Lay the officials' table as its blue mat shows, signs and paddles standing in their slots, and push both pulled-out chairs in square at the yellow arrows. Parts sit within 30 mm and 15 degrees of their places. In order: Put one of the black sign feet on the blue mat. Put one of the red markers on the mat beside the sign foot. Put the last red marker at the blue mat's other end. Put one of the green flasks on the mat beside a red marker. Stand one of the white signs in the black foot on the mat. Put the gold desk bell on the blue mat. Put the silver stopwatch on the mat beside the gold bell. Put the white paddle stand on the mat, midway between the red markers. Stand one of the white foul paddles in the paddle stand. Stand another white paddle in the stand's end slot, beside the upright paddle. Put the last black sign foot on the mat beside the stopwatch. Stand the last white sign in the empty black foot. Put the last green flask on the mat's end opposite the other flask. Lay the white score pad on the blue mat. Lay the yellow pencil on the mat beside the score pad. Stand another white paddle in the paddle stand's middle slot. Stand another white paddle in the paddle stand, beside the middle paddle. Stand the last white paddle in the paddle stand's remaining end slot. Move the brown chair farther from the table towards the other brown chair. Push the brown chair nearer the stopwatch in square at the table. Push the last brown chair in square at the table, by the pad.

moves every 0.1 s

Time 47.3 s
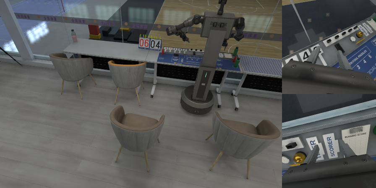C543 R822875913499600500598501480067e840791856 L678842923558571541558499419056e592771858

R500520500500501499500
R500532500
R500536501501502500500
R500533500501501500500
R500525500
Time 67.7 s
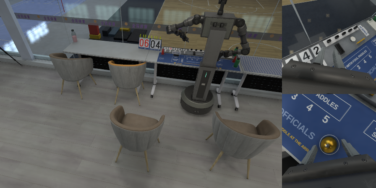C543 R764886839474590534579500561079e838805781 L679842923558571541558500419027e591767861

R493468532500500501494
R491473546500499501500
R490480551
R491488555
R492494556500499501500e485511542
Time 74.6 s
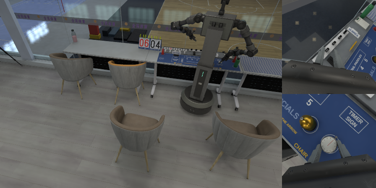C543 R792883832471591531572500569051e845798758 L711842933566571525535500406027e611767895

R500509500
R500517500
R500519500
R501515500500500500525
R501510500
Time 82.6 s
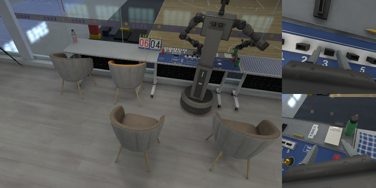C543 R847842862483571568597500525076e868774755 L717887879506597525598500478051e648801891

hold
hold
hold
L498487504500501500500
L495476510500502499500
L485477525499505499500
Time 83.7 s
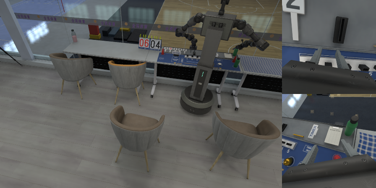C543 R847842862483571568597500525076e868774755 L698880903507599513594497467044e631790893

L459498545485502506500
L461497547485501507500
L465493549486498507500
L467489547487494506500
L474486540490491504500
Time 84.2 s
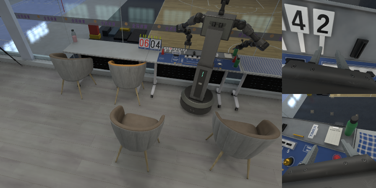C543 R847842862483571568597500525076e868774755 L680877926498599489596499471044e633781907

L480487529493491502500
L489491517497494501500
L494496508499497501500
L499499502
hold
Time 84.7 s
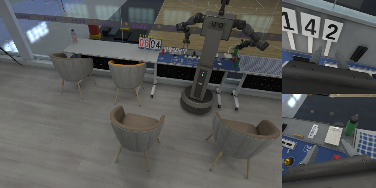C543 R847842862483571568597500525076e868774755 L676874932497599485598500478044e635778911

hold
hold
L500509497499500500500
L500519495498501501500
L499531493497501501500
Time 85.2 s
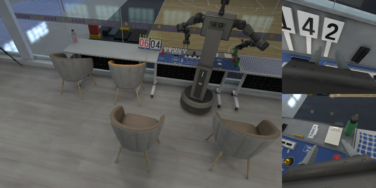C543 R847842862483571568597500525076e868774755 L676879931496598483597500478044e637780910

L499535494
L499533496499500501500
L500525499
L500514500500500500500
hold
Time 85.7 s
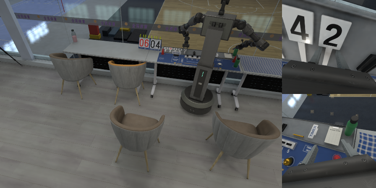C543 R847842862483571568597500525076e868774755 L675891930495598481597500477044e644786909

hold
hold
hold
L500500500500500500464
hold
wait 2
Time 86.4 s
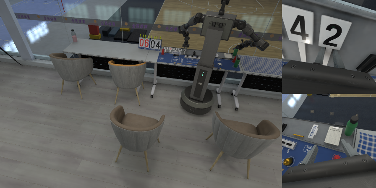C543 R847842862483571568597500525076e868774755 L675891930496598481597500477020e644786909

hold
hold
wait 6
L500497500501500500500
L500491501503500499500
L500486502506500499500
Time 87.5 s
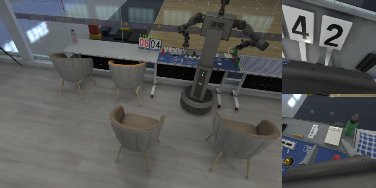C543 R847842862483571568597500525076e868774755 L676889930496599484597500477019e642785908

L500484503511500498500
L501484503514500497500
L500484503516500496500
L501486503514500496500
L501490502511500497500
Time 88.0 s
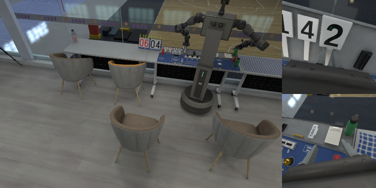C543 R847842862483571568597500525076e868774755 L676882931500600505597501477019e628780903

L501493502507500498500
hold
L500498501
hold
hold
hold
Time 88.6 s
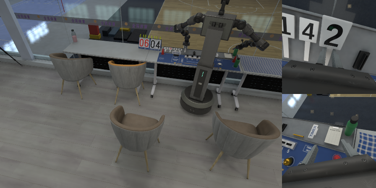C543 R847842862483571568597500525076e868774755 L676880932502599511597500477019e625779901

L510497492501502497500e496497499
L522492484502504493500
L535487475502506489500
L543484469502507487500
L548483465502508485500
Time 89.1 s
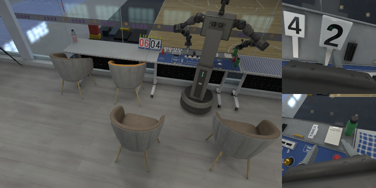C543 R847842862483571568597500525076e868774755 L688876924515598513595489471019e623779899

L550482464503508485500
L549482465503508485500
L549482464504508485500
L548484463506506484500e499514479
L546485462509503484500
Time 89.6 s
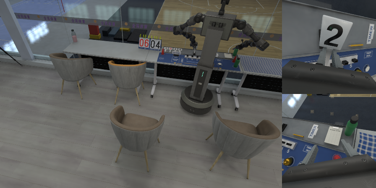C543 R847842862483571568597500525076e868774755 L709868908538591514586471459019e622784891

L539488463512500486500
L531491465515497487500
L519495469517493490500
L508497472518490493500
L492499474517488499500
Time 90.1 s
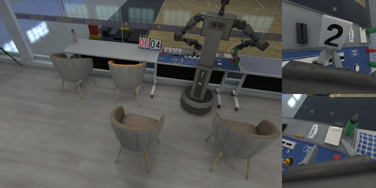C543 R847842862483571568597500525076e868774755 L726863890556575537581463454019e623797863

L478500476516487505500
L465501480513487510500
L456502483511486513500
L451502486509486515500
L452501486507487515500
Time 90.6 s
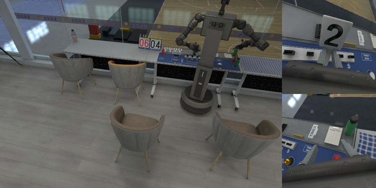C543 R847842862483571568597500525076e868774755 L712863881538571560592481465019e626798833

L459500489506489513500
L469500491505492510500
L482501496503495507500
L491501498
hold
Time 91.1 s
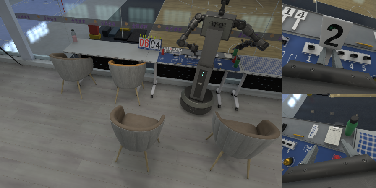C543 R847842862483571568597500525076e868774755 L696863877516570569597500477019e627797822

L499500500500499500500
Le501502503
hold
hold
hold
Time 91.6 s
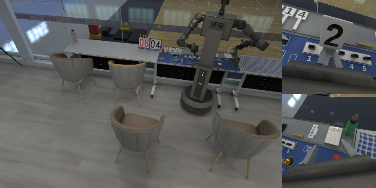C543 R847842862483571568597500525076e868774755 L696863877515571569598500478019e628797822

L501500502505500499500
L501499504510500498500
L502498506515500497500
L502497508518500496500
L503497509520500496500
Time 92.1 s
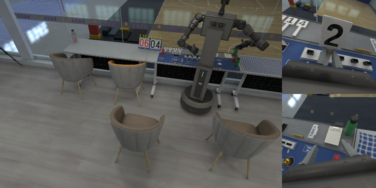C543 R847842862483571568597500525076e868774755 L697862879518557580598500478019e630798821

L503497509521500496500e517505486
L503497509521500496500e521505482
L502497507520500495500e524505480
L502501506517500496500e524508487
L501505504512500497500
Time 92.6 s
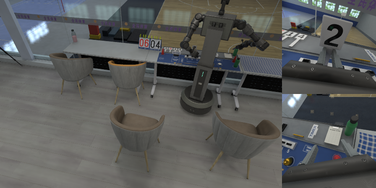C543 R847842862483571568597500525076e868774755 L698862883521526594598500478019e640801813

L501505504507500499500
L500503502503499499500
hold
hold
hold
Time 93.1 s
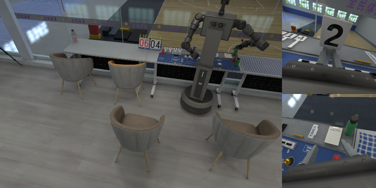C543 R847842862483571568597500525076e868774755 L698863884520519596598500479019e644803813

L500501500
L500503500500501501500
L500504500
L500505500
L500506500
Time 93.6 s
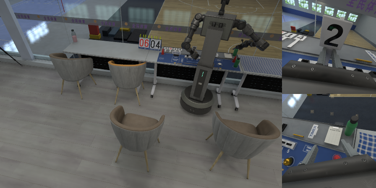C543 R847842862483571568597500525076e868774755 L698864884521519596598501478019e645803813

L500507500
L501507501
L501506501
L501506500
L501506500
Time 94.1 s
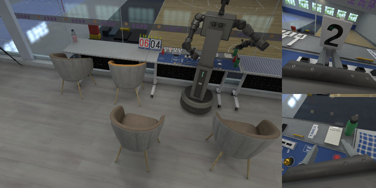C543 R847842862483571568597500525076e868774755 L698868884521519596598501479019e647804813

L501506500
L501506501
L501505501
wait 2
L500500500
hold
